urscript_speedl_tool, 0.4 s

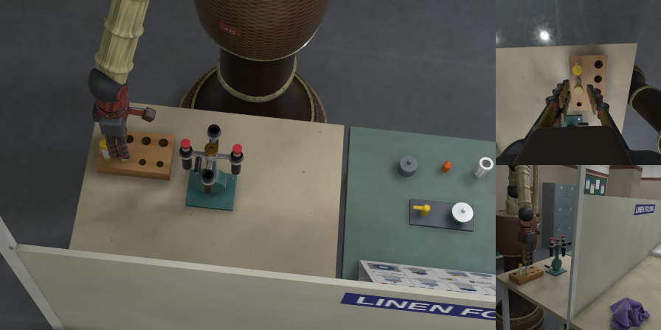R -235 1776 899, 0 100 0, 9 0 100, 37. Camera 1908, 4 90 43, 100 -4 0

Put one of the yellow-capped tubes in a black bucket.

speedl(in_tool([0.000, -0.001, 0.001, 0.00, 0.00, 0.00]), a=5)
rq_move(231)
